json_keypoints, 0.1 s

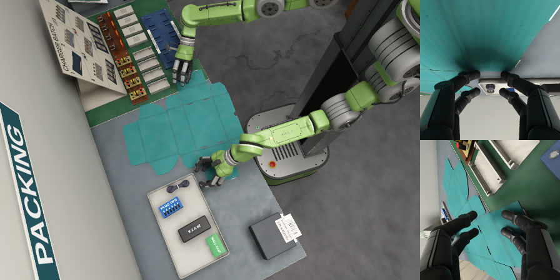R 553 -205 855, 39 59 -71, -39 -59 -71, 42, tips 18 -30 146, 18 28 146, -18 28 146, -18 -30 147. L 577 218 846, 67 3 -74, -5 100 0, 35, tips 18 26 147, 18 -25 146, -18 -26 147, -18 26 147. Base. Camera 609 471 1886, -9 -35 -93, -96 29 -2
{"right": {"points": [505.8, -275.4, 939.4, 564.7, -186.2, 876.8, 540.5, -222.9, 832.6], "thumb": [18.4, -29.9, 146.4], "index": [18.4, 28.5, 146.4], "middle": [-18.4, 28.3, 146.4], "ring": [-18.4, -30.1, 146.9]}, "left": {"points": [495.8, 214.9, 935.1, 575.4, 246.1, 846.3, 578.0, 190.7, 846.5], "thumb": [18.1, 26.1, 146.7], "index": [18.4, -25.4, 146.1], "middle": [-18.4, -26.0, 146.5], "ring": [-18.4, 26.2, 146.5]}, "base": [0.0, 0.0, 0.000]}

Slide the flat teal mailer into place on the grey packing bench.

{"right": {"points": [508.9, -277.0, 938.7, 564.1, -184.7, 876.6, 540.9, -223.5, 831.2], "thumb": [18.4, -29.7, 146.4], "index": [18.4, 30.3, 146.9], "middle": [-18.4, 30.3, 146.9], "ring": [-18.4, -30.4, 146.9]}, "left": {"points": [472.7, 212.1, 930.0, 550.4, 246.9, 840.9, 555.0, 191.0, 840.7], "thumb": [18.4, 26.1, 146.8], "index": [18.4, -26.1, 147.0], "middle": [-18.4, -26.1, 147.0], "ring": [-18.4, 25.8, 147.1]}, "base": [-0.1, 0.2, 0.000]}
